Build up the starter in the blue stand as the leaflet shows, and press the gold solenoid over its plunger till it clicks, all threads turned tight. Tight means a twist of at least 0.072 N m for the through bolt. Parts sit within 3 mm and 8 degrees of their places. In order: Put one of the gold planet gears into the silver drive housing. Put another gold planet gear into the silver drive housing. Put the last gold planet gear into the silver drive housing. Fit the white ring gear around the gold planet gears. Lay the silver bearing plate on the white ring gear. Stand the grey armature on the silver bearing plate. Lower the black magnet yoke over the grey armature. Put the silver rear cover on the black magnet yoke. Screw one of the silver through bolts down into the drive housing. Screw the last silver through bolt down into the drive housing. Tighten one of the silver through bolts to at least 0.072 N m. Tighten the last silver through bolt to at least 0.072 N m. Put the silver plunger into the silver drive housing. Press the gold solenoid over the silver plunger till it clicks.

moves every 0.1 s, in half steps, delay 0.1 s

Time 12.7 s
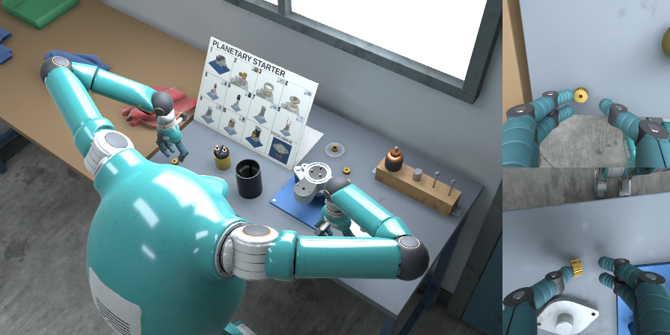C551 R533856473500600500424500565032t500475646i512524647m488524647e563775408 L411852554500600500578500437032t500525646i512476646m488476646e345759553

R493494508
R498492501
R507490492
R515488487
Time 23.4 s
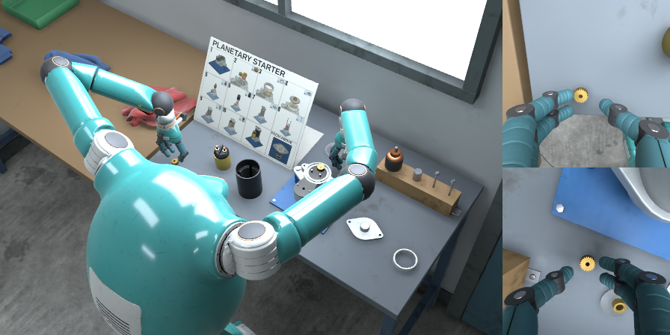C551 R549853539500600500403500523032t500475646i512524647m488525647e543783466 L411852553500600500578500437032t500525646i512476646m488476646e345759553

R500528500
R500518500
hold
hold
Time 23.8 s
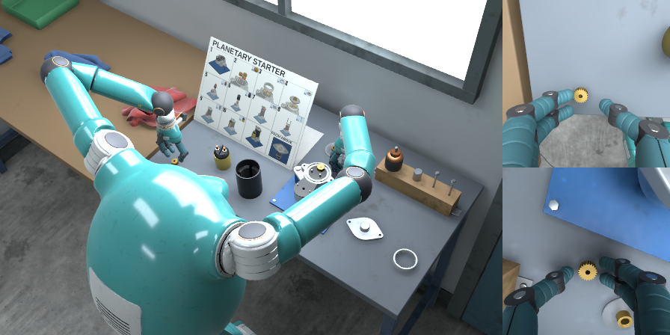C551 R549859539500600500403500523032t500475646i512524647m488524647e541786466 L411852553500600500578500437032t500525646i512476646m488476646e345759553

hold
R500504500
R500502500t500505500i500495500m500495500
Rt500506500
Ri500494500m500495500
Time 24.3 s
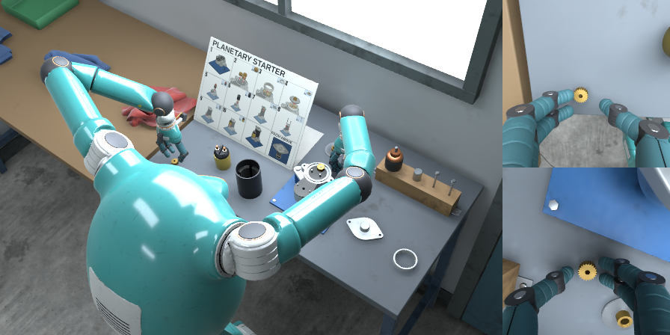C551 R549859539500600500403500523029t500476646i512522647m488523647e541786466 L411853553500600500578500437032t500525646i512476646m488476646e345759553

R499502498t500506500i500494500m500495500
Rt500506500i500494500m500495500
Rt500506500i500494500m500495500
Rt500506500i500494500m500495500
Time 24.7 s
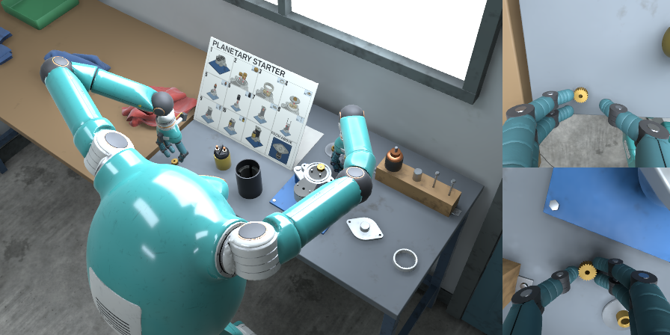C551 R549859539501600500403501523017t500482646i512516647m488517647e542786466 L411852553500600500578500437032t500525646i512476646m488476646e345759553

Rt500501499i500500499m500498500
Rt500506497i500496498m500497498
Rt500510496i500493497m500494497
R499500498t500513495i500491497m500492497
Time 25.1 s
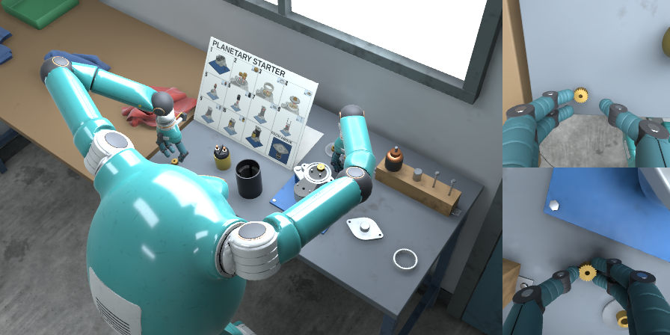C551 R549859539501600500403501523014t500483646i512514647m488515647e542786466 L411852553500600500578500437032t500525646i512476646m488476646e345759553

R499492498
R500478500500498500500
R501460502500494500500m500491497
R499448498501488502500
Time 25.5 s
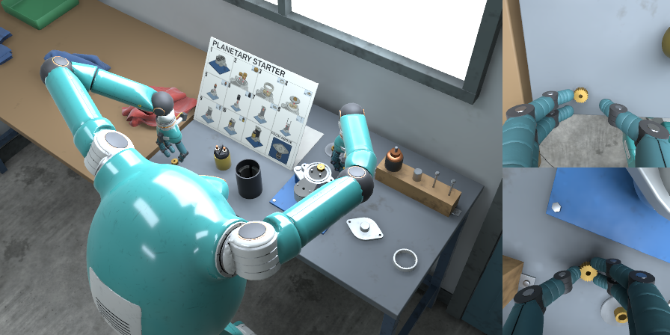C551 R549856539500600500402500522012t500485645i512514647m488515647e542785466 L411852554500600500578500437032t500525646i512476646m488476646e345759553

R494432495501480502500e517458490
R490418490500472500500e519448486
R480410480500462500500
R469412468498458501500
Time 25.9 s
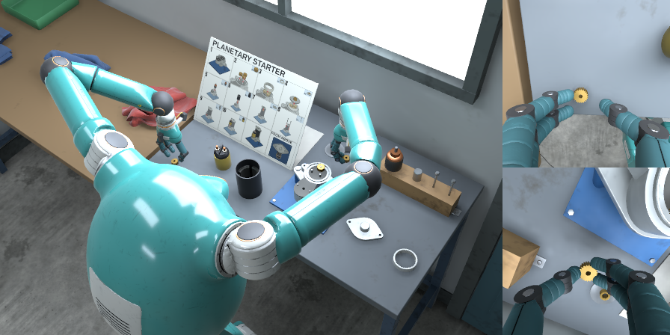C551 R547840538500600500400500505012t500485645i512514647m488515647e546776463 L411852554500600500578500437032t500525646i512476646m488476646e345759553

R458422456498456501500
R448438446500456500500
R444464440500460500500
R445484441498468501500e522486462
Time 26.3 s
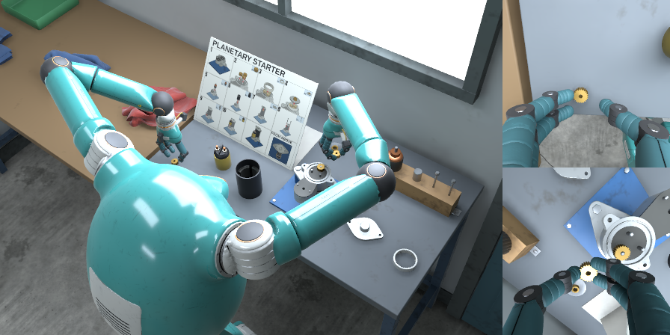C551 R537825527501600501404501473012t500485645i512514647m488515647e552768455 L411852554500600500578500437032t500525646i512476646m488476646e345759553

R451500449498476501500e516492471
R458508459500482503500
R472512471500490503500
R484512482498494501500
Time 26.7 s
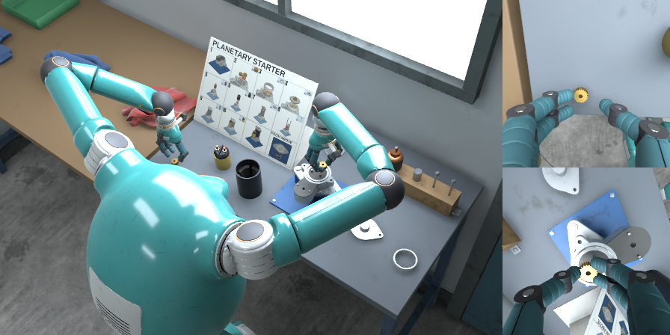C551 R527825517500600500410500457012t500485645i512514647m488515647e556766448 L411852553500600500578500437032t500525646i512476646m488476646e345759553

R491508491
hold
hold
hold
hold
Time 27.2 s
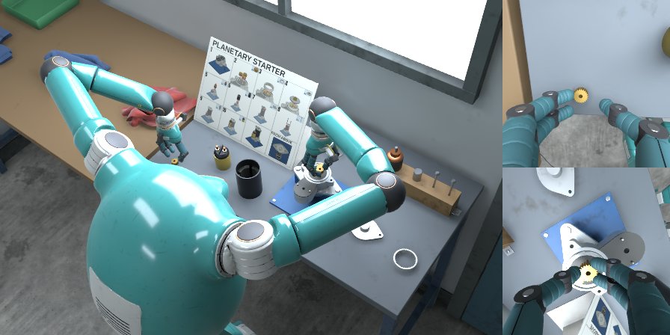C551 R525827515500600500411500455012t500485645i512514647m488515647e556767447 L411852554500600500578500437032t500525646i512476646m488476646e345759553

R503504500
R503508500
R503510500
R500510500
R500510500
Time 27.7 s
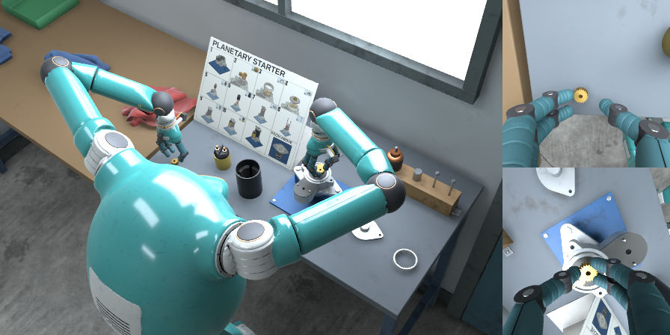C551 R526828515500600500411500455012t500485645i512514647m488515647e556768447 L411852553500600500578500437032t500525646i512476646m488476646e345759553

R500510500
R500510500
R500510500
R502510499
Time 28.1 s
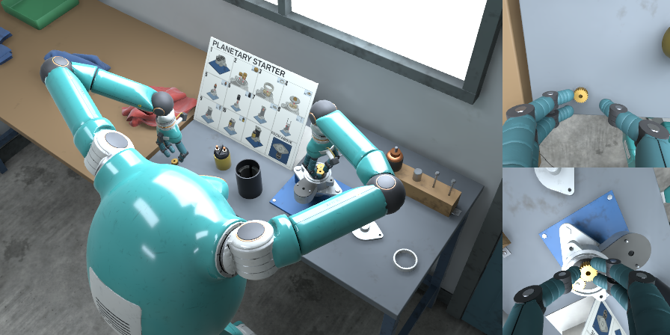C551 R526830515500600500411500455012t500485645i512514647m488515646e556769447 L411852553500600500578500437032t500525646i512476646m488476646e345759553

R502508499
R500506500
R500506500
hold
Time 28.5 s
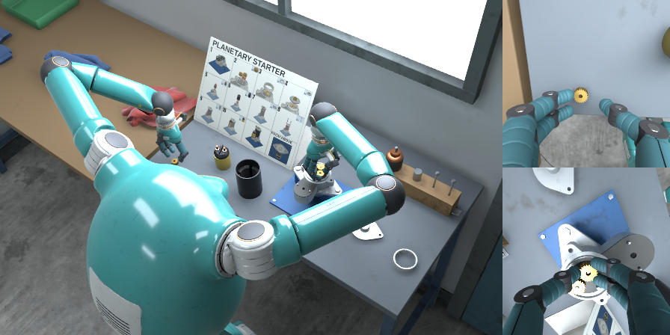C551 R526832515500600500411500455012t500485645i512514647m488515647e556770447 L411852553500600500578500437032t500525646i512476646m488476646e345759553

hold
Rt500507497i500494498m500493497
Rt500503499i500498499m500497499
Rt500499500i500501500m500501500
Rt500498500i500503500m500502500
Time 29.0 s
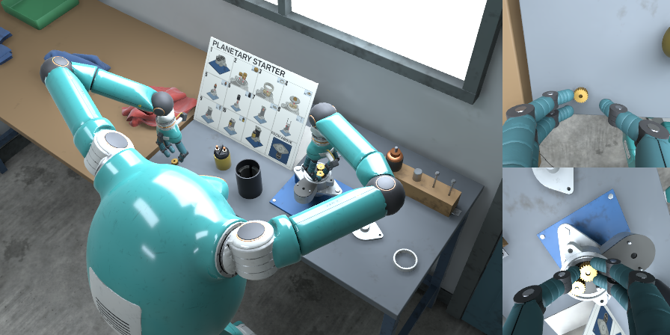C551 R526832515500600500411500455013t500484645i512513646m488515646e556770447 L411852553500600500578500437032t500525646i512476646m488476646e345759553

Rt500497500i500504500m500504500
Rt500497500i500505501m500504500
Rt500497500i500504501
Ri500504501m500501500
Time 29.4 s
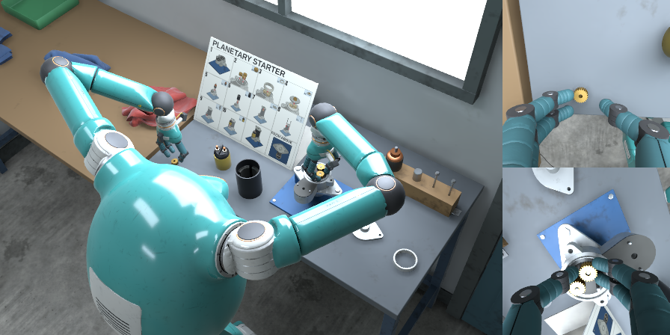C551 R526832515500600500411500455019t500481646i512516646m488519647e556770447 L411852553500600500578500437032t500525646i512476646m488476646e345759553

R500500500i500504501 L500500500500502500500
R500490500i500505501 L498498501500510500500
R503476498t500495500i500508501m500503500 L496496501500522500500
R513468488t500488500i500514500m500511500 L491496501500542500500
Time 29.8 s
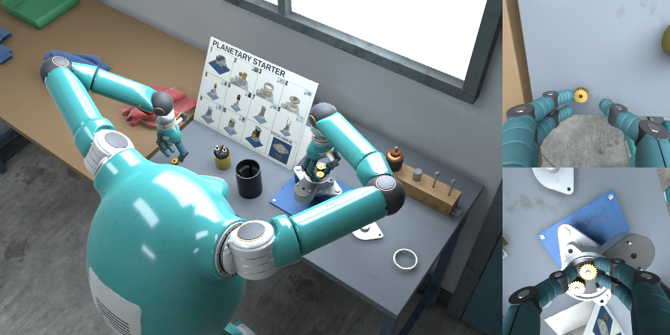C551 R526831515500600500411500455023t500480646i512519647m488520647e556770447 L411852554500600500576500435032t500525646i512476646m488476646e345759553

R527470473t500480500i500519500m500519500 L491498501500556500500
R548486450t500477500i500522500m500524500 L493502500498548501500
R565506433e526490420 L496504501498532501500
R575520423e524492408 L498504501500516500500
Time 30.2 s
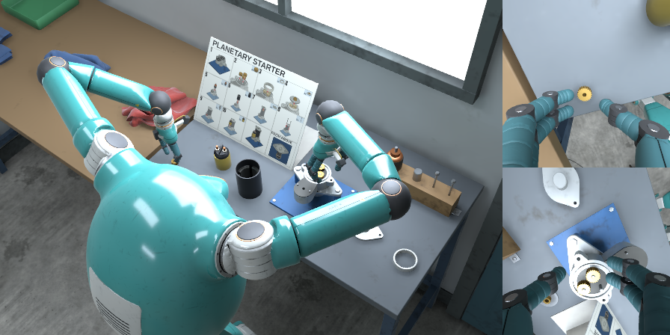C551 R532826509500600500411500455059t500461646i512538647m488537647e559767439 L409852554500600500550500413032t500525646i512476646m488476646e343758552

R577528422 L500502500
R574534421
R575534423t500499500
R575536423
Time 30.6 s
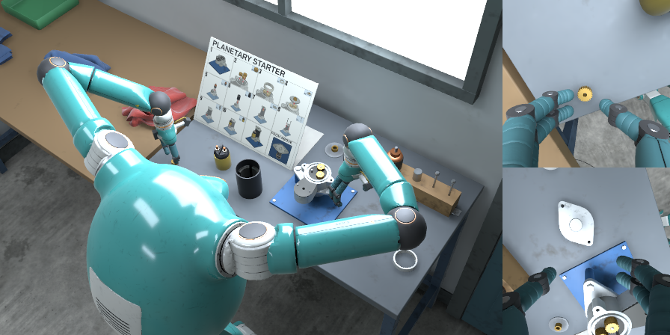C551 R548832492500600500411500455077t500453646i512546647m488547647e563766419 L409853554500600500544500410032t500525646i512476646m488476646e343758552

R575540423
R573542424
R572542425
R568540431e491490447
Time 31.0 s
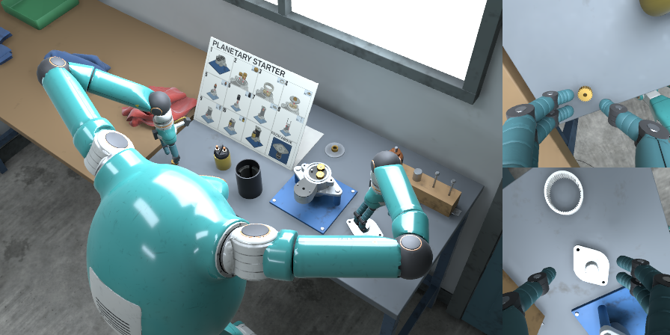C551 R564840476499600500411500455078t500452646i512546647m488547647e563766403 L409852554500600500544500410032t500525646i512476646m488476646e343758552

R562538435
R553532447
R541528458
R529522469
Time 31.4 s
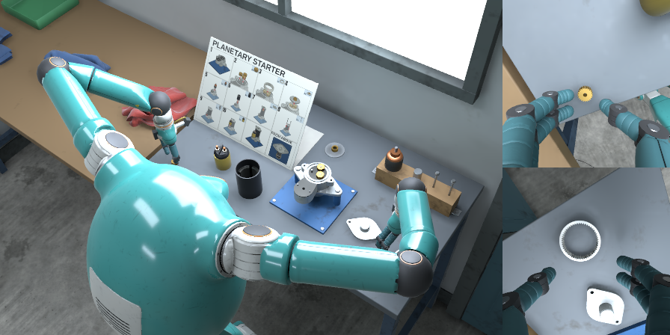C551 R577848462499600500411499455078t500452646i512546647m488547647e561765393 L409852554500600500544500410032t500525646i512476646m488476646e343758552

R519516479
R510508490
hold
R500500500
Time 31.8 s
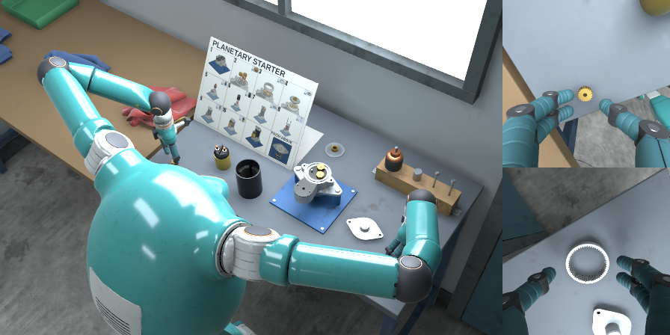C551 R582852457500600500411500455078t500452646i512546647m488547647e561766391 L409852554500600500544500410032t500525646i512476646m488476646e343758552

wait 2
L500506500500504500500
L500516500500508500500
L500528500500512500500
L502534499500512500500
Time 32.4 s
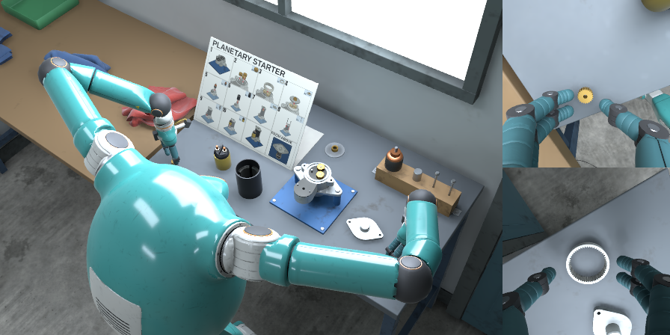C551 R582852457500600500411500455078t500452646i512546647m488547647e561766391 L409855554500600500540500409032t500525646i512476646m488476646e344759553

L502530499500508500500
L500520500
L500510500
hold
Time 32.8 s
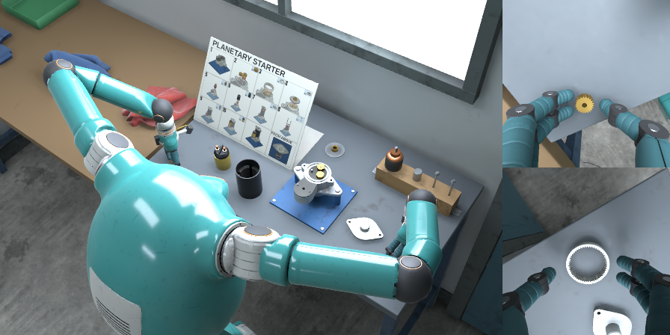C551 R582852457500600500411500455078t500452646i512546647m488547647e561766391 L409860554500600500536500407031t500525645i512476646m488476646e345762554

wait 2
Lt500496500i500504500m500504500
Lt500495500i500505500m500505500
hold
Lt500495500i500505500m500505500
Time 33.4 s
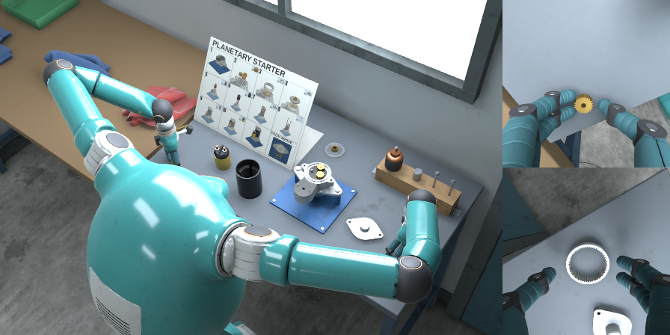C551 R582852457500600500411500455078t500452646i512546647m488547647e561766391 L409860554500600500536500407025t500522645i512480646m488480646e345762554

Lt500495500i500505500m500505500
Lt500495500i500505500m500505500
Lt500495500i500505500m500505500
Lt500495500i500505500m500505500
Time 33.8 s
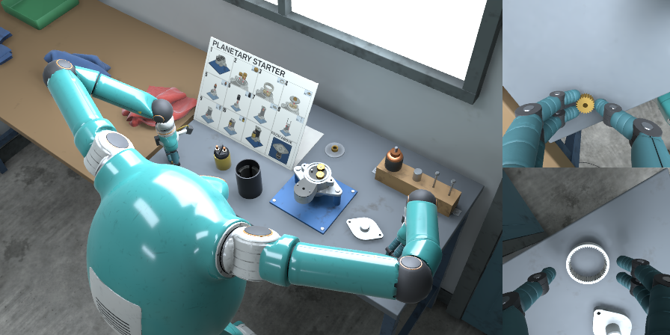C551 R582852457500600500411500455078t500452646i512546647m488547647e561766391 L409860554500600500536500407016t500518646i512485647m488485647e345762554

Lt500498500i500501500m500501500
Lt500494497i500503498m500503498
Lt500490496i500506497m500506497
L498502501t500488495i500508497m500508497
L498498501t500490496m500508497
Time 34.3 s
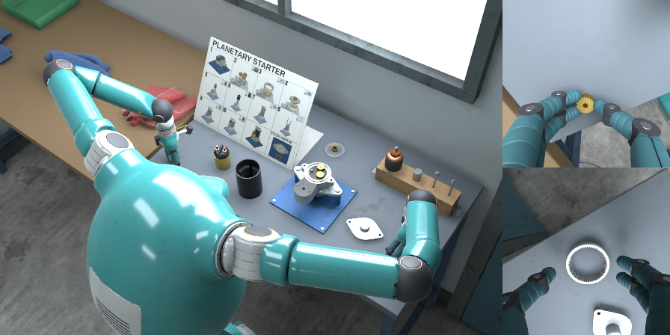C551 R582852457500600500411500455078t500452646i512546647m488547647e561766391 L409860554500600500536500407014t500517645i512486646m488486646e345762554

L500490500t500490496m500509497
L502476499
L508460497
L519446496
